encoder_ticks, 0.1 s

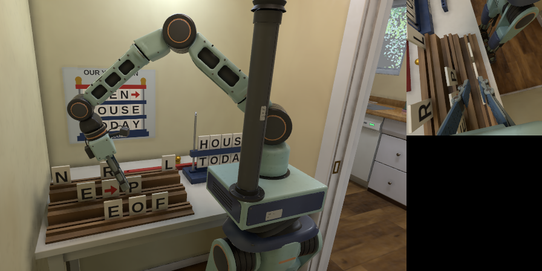R joints -57 45 13 89 -19 69 -12, 253 399 146, 0 -38 -92, -100 -1 0, 24. Torso joints 433. Base. Camera -571 482 572, 87 -39 -30, -39 -92 6
1398,2562,2200,3063,1832,2833,1916,24,433,0,0,2048

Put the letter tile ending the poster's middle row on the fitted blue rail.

1375,2605,2202,3004,1832,2847,1929,24,433,0,0,2048
